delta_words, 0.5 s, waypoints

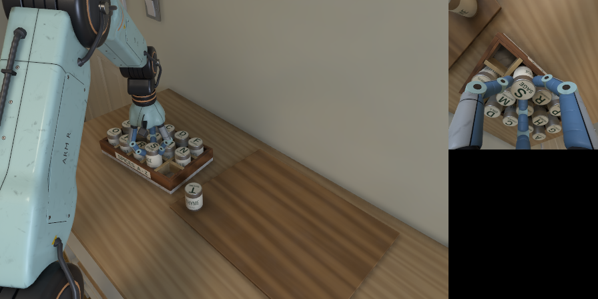R -191 578 737, 0 100 1, -90 0 43, 38, tips 0 -27 146, 22 13 146, -24 14 146. Base. Camera 678, 1 62 79, 100 -1 0

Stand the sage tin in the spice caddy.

R down 22 close 15t500516493i480489490m520488490 B500500500
